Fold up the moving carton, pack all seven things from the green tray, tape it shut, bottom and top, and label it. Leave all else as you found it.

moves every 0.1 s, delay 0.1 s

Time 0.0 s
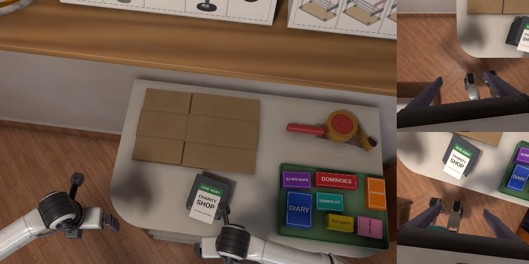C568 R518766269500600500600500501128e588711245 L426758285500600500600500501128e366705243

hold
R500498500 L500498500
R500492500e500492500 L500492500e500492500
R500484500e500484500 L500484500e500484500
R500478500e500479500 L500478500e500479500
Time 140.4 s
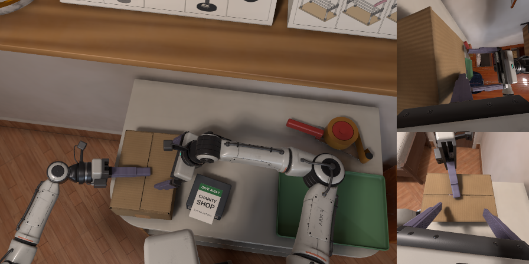C568 R476773335452587510529505595128e579725314 L462778330595528509528404502000e378758252

R564502522485540491460 L500508501
R565502521485541490460
R565501521485542490500
R564501521485542490460
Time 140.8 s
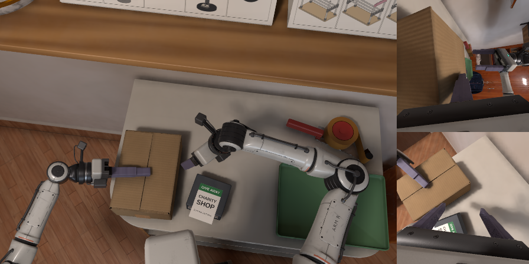C568 R503773344472595513579515559096e591720310 L462778330596528509528404502000e378758252

R564501520485541490474e511490493 Le500499500
R564502519486541490500e508491495
R563504518486541490500e507494495
R560507517486541492500
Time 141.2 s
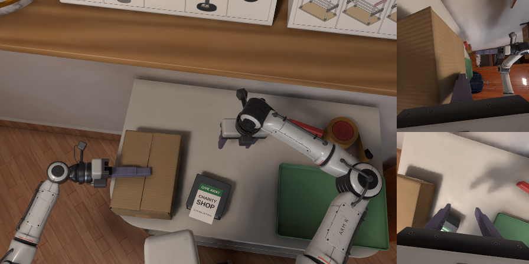C568 R531773352491600503600509497065e597716306 L462778330596528509528404502000e378758252

R556510517487541501500
R552512517490541510500
R551515518493541514500
R549516520494540514500
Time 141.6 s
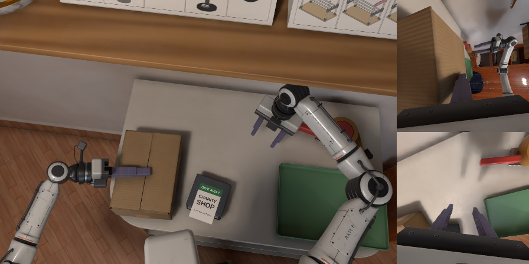C568 R556778359483598491578508438062e603718302 L462779330596528509528404502000e378758252

R549517521493541514500
R549518521493541515500e515509484
R549519522493541515500e511507486
R550518523494541514500
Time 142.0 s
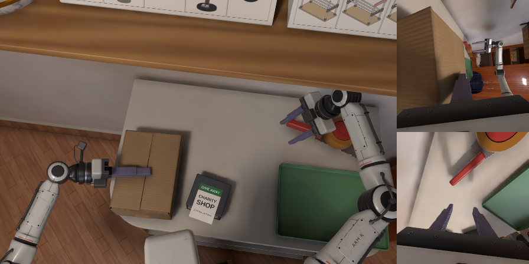C568 R577785367457590500524511404062e611723294 L462778330596528509528404502000e378758252

R549517522493540513500
R546515520494536512500
R529511514497523508500
R513505507499510503500
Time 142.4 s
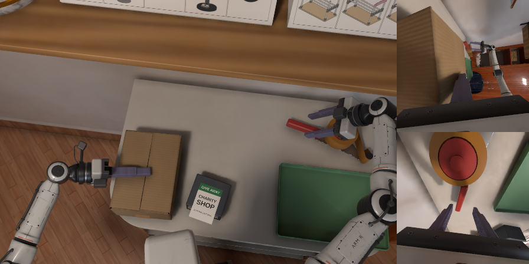C568 R598792376445581519468501405062e612728292 L462779330596528509528404502000e378758252

R503502503
hold
R500501501
hold
hold
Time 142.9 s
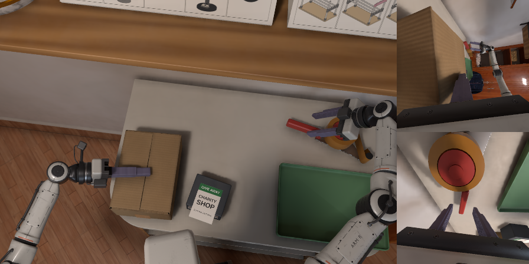C568 R599792377445581521464500407062e612729292 L462779330596528509528404502000e378758252

hold
hold
R500501501
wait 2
R496513503
R492524504
R491527504499501500500
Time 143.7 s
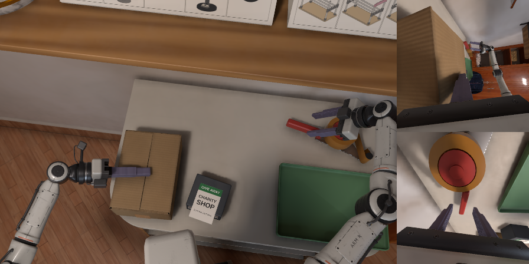C568 R599794377445581521464500407062e611729293 L462779330596528509528404502000e378758252

R493523504
R493521503
R495518503500500500460
R497511502500500500460
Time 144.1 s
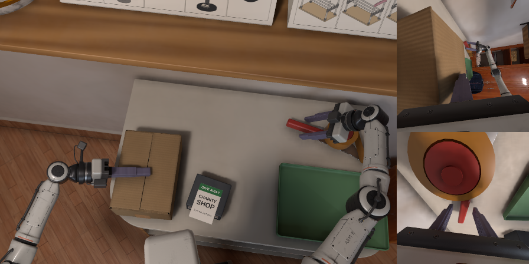C568 R595805379445581521463499407062e608734295 L462779330596528509528404502000e378758252

R499504501500500500460
hold
hold
R500501500500500500461
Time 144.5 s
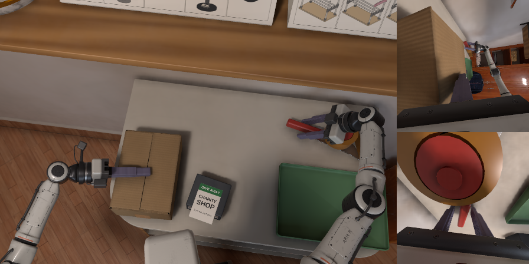C568 R594807379445581521463500407039e606735296 L462779330596528509528404502000e378758252

hold
hold
hold
hold
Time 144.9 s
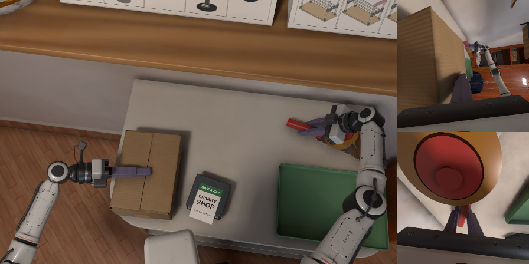C568 R594807379445581522463500407022e607735296 L462779330596528509528404502000e378758252

R499497501
R493478501501499504500
R484457501503498509500
R467447500504497513500e516487488
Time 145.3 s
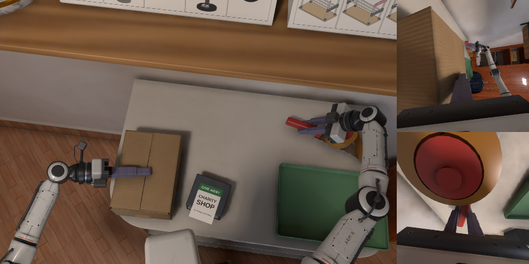C568 R592801379441577522464499407022e608735295 L462779330596528509528404502000e378758252

R449448499505495517500e514490487
R439452499505495518500e510496489
R437454499506496518500e508500491
R436456498506495520500e502505497
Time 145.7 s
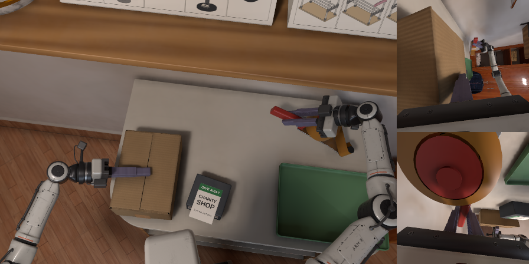C568 R570779379422558523470498405022e614731289 L462779331596528509528404502000e378758252

R438458498507495522500e497514501
R438459499507495523500e491523503
R438460498507495523500e485531505
R439460497507494523500e477537508
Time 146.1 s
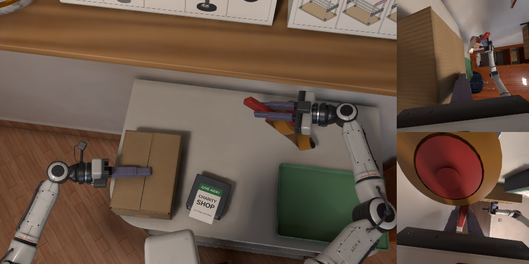C568 R542761378406525521478499402022e613737289 L462779331596528509528404502000e378758252

R440460497507495522500e469541510
R441459498507495522500e458543511
R442458498507495523500e448541512
R443459498507496523500e446531514
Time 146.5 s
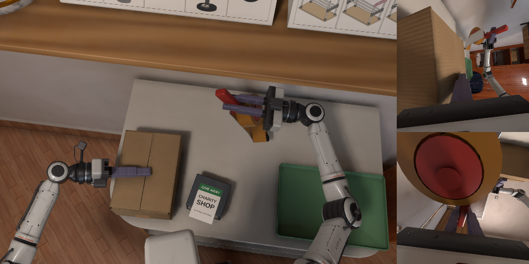C568 R516743376401489513486504401022e599755293 L462779331596528509528404502000e378758252

R443460497506496522500e442523514
R443460497506495522500e436515515
R443464497507495522500e433506515
R445477496506496518500e434501510
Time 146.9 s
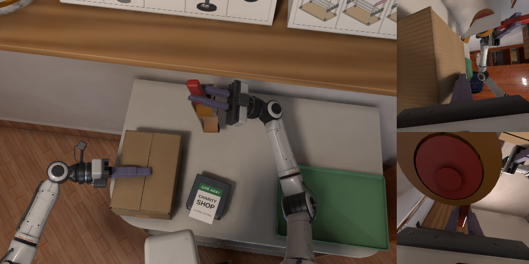C568 R491726375411455503491510401022e573766299 L462779331596528509528404502000e378758252

R448493496503498512500e443497506
R454509497501499506500
R460518497
R465523498
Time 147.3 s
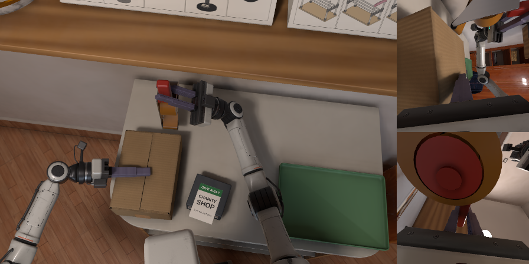C568 R469725373419441498493513401022e548764303 L462779331596528509528404502000e378758252

R468521498
R479514499
R491506500
R498502501
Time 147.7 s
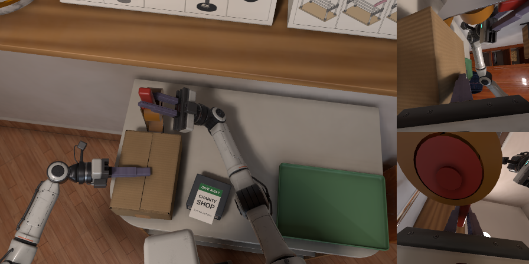C568 R458732372419442498493513401022e538761304 L462779331596528509528404502000e378758252

hold
R500499500501500500500
hold
R500499500
R499500495
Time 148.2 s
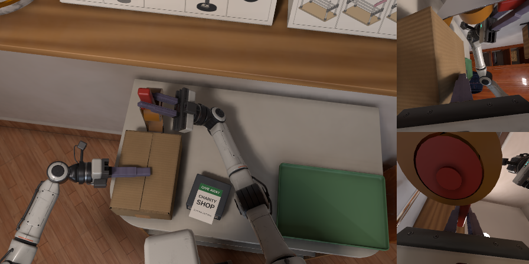C568 R458733372419442498493514401022e538760304 L462779331596528509528404502000e378758252

R499500489
R499500487
R499500489
R498500494
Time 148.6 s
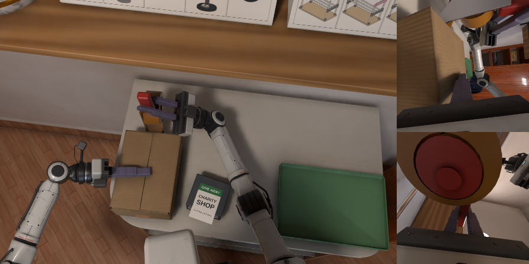C568 R458733368418442498492515401022e540766300 L462779331596528509528404502000e378758252

R498498498497499501500
R499491500
R499482500
R499478500
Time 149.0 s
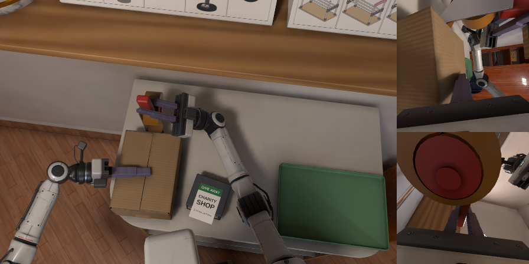C568 R458731367418442497492517402022e540767299 L462779331596528509528404502000e378758252

R499478500
R499479500
R498482499e505502500
R498487492497499501500e507507495
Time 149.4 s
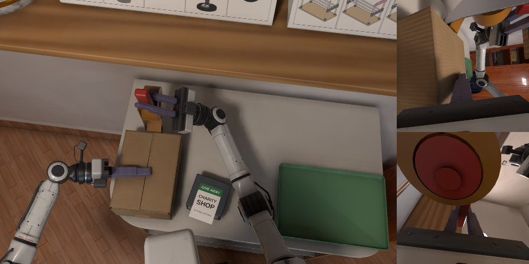C568 R458722367418442497492517402022e541767300 L462779331596528509528404502000e378758252

R498494483499499500500
R496499473501500500500
R495503466501501500500
R495505460503500499500
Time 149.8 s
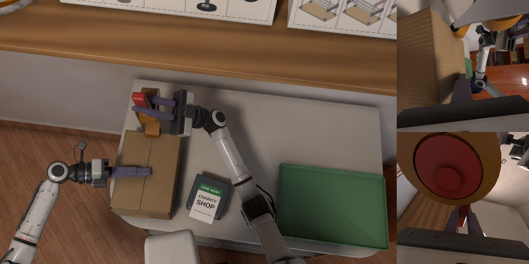C568 R457718359419442495492519402022e544771296 L462779331596528509528404502000e378758252

R495505457506500499500 L500506500
R495505457507500499500 L500498500
R495505460506500499500 L495491501
R497505475504500499500 L471491504
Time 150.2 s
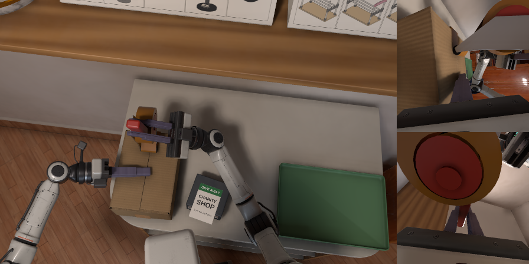C568 R455718341418443492491526404022e547781286 L462778331595529509529404503000e378758252

L450497506e492488498
L462508505e496494500
L487515502e501502501
L500512500
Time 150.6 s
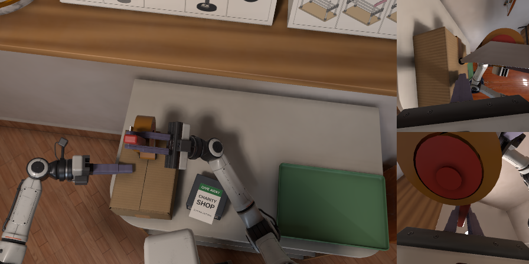C568 R454718335418443490491530405022e548783283 L447777332595529510529404503000e376754251

hold
hold
R498505485502500499500
R496506467506500499500
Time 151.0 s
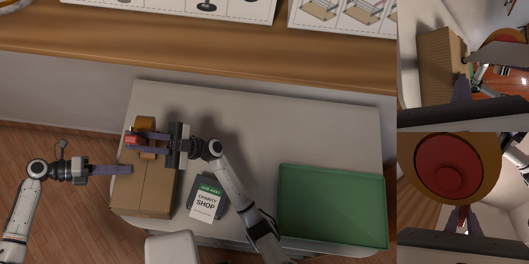C568 R454718334418443490491530405022e548783283 L447779332595528510528404502000e376755251

R494509451509500499500
R494511442511499499500
R493513437512499499500e513512473
R493514438512499499500e513511473
